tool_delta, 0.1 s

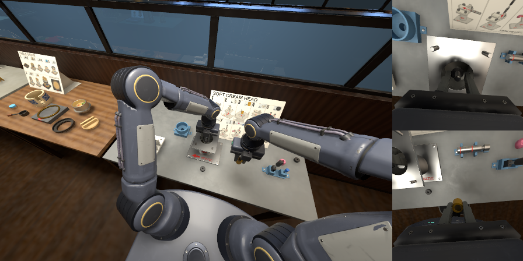R 190 525 246, 0 100 0, 96 0 -28, 24. L 58 607 409, 0 100 0, 96 0 -27, 32. Base. Camera 742, 0 79 61, 100 0 0

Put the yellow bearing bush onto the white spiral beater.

R500500500500500500491 L500500468500500500500 B500500500
